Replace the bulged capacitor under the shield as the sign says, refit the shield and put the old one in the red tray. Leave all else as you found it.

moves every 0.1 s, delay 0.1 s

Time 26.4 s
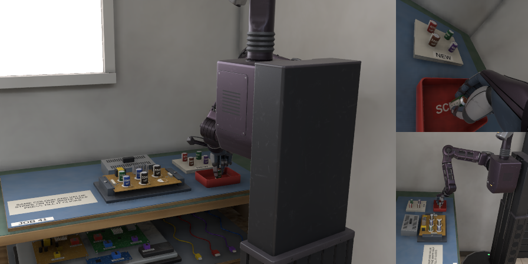C514 R519629635501600500536499593014t513525604i519551605m504553605r492531550l482533548e546533632

hold
Rt501513496i499492497m500493497
R500498499t500505499i500497499m500498499
R500496499t500499500i500501500m500501500
R500493498t500497500i500504500m500503500
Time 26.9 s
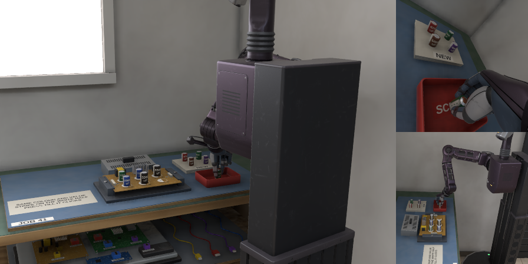C514 R519629635501600500536499593016t513524604i520551605m504553605r492531550l482533548e547533632

R500488498t500496500i499505500m500505500
R499482499t500490500i500513500m500511500r500501503l500500501
R498474503t500493500i500510500m501508500
R497471510r500502504l500500501
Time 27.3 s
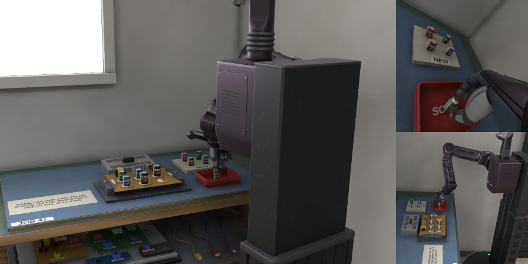C514 R519623635501600500536499593032t513517605i519561606m504562605r492532551l482533549e548529632

R493477524l500500501e510480498
R488486538r500501502e509491500
R484493549500499501500e510505503
R483498553e512518506
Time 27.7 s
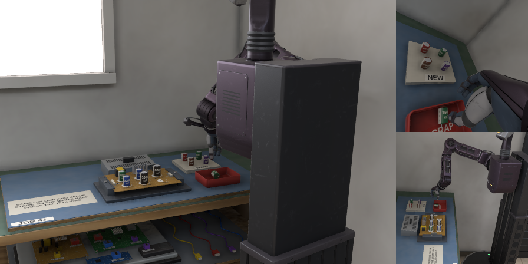C514 R515615647500600500536500593037t512514604i519564605m505564605r492533554l482533550e552523632

R484500554e506523506
R484500554e500526505
R483499554e495527503
R484500552e492530501
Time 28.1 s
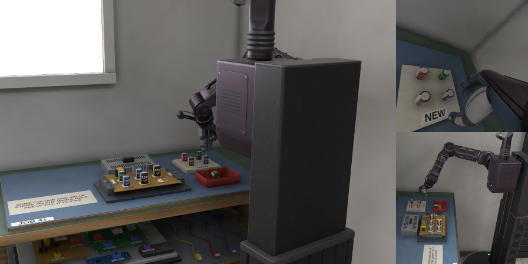C514 R508615669500600500535500594037t512514604i519564605m505564605r492534555l482533550e554530634

R486502545
R489506536r499500501
R492510521
R496512508e495520498
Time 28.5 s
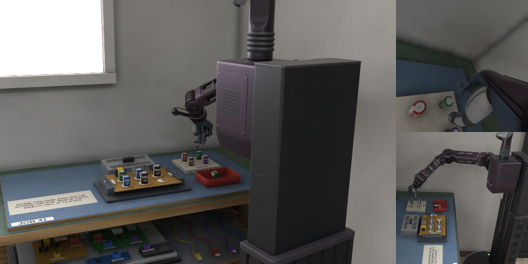C514 R503616687500600499535501594037t512514604i519564605m505564605r492533555l482533550e549541633

R498509501
hold
hold
hold
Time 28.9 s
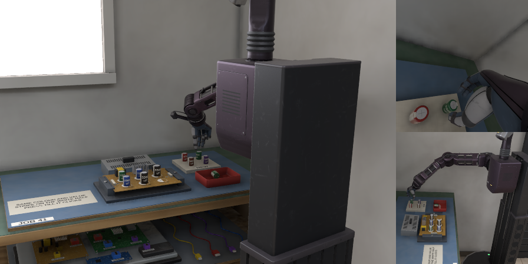C514 R503619688500600500535500594037t512514604i519564605m505564605r491533556l482533550e547546633

hold
R501506499t500505500i500495500m500495500
R501513500
R501516500t500505500i500495500
R500515499t500504500i500495500m500495500
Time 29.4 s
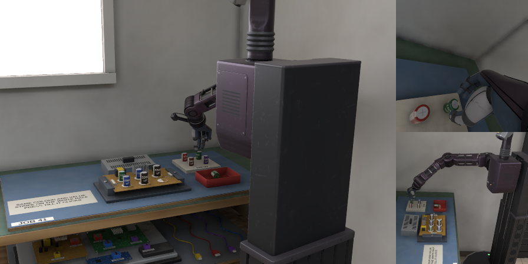C514 R503622688500600500535500594030t513517604i519561605m505560605r491533556l482533550e547548633

R500510498t500504500i500495500
R500507498t500504500i500495500m500495500
Rt500504500i500495500m500495500
Rt500504500i500495500m500495500
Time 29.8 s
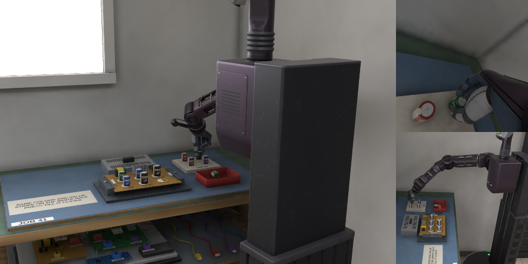C514 R503627688500600500535500594020t513522604i519555605m505555605r491533556l482533550e546552632

Rt500499500i500494500m500501500
Rt500504499i500498499m500499499
Rt501509497i500497498m500496498r500501498l501500499
R500498499t501510497r500500497l501500498
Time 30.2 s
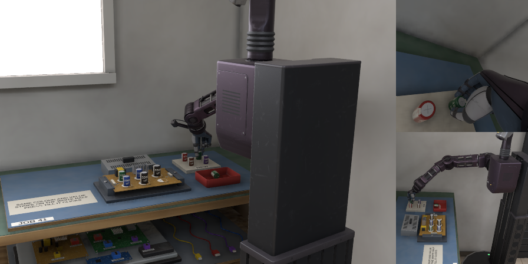C514 R503627689500600500535500594018t513522605i520551606m505554605r491533556l482533550e545552632

R500495499
R500492499i499495499r500500498l501500498
R500490498r500500498l501500498
R500487499r500500498
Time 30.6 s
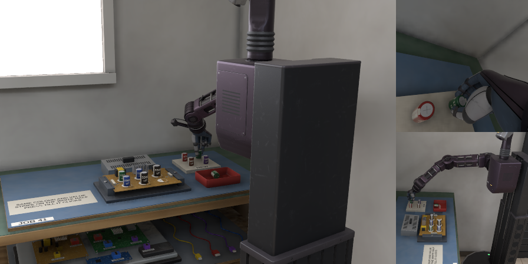C514 R503626688500600500535500594016t513524604i520552605m506553605r491533553l482533548e546551632

R499484499r500500498l500500498
R499484499m499495498r500500498l500500498
R499488498r500500498
Rr500501498l500501498
